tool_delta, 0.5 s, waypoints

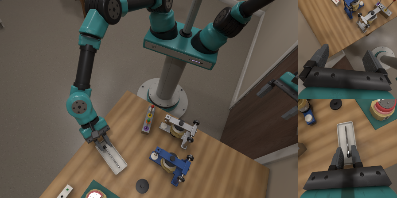R -93 706 221, 47 69 -54, -75 -1 -66, 23. L 479 455 300, -48 80 -36, -35 21 91, 94. Camera 760, 10 84 53, 99 -12 0

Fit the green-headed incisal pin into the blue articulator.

R567428453494507505500 L500500500
